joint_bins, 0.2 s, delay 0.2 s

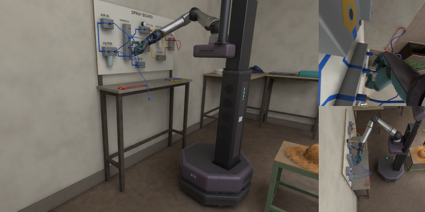R joints 20 65 60 96 12 15 111, 566 368 1052, 35 93 7, -20 15 -97, 16, tips 18 25 107, 17 68 108, 6 44 74, -10 40 65, -22 40 57. Torso joints 762. Base. Camera -672 1206 996, 71 -66 -25, -67 -74 2

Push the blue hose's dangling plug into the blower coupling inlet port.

137 127 130 138 129 125 125 34 128 128 128 128 128 128 128 128 128 128 128 128 129 128 128 128 128 128 128
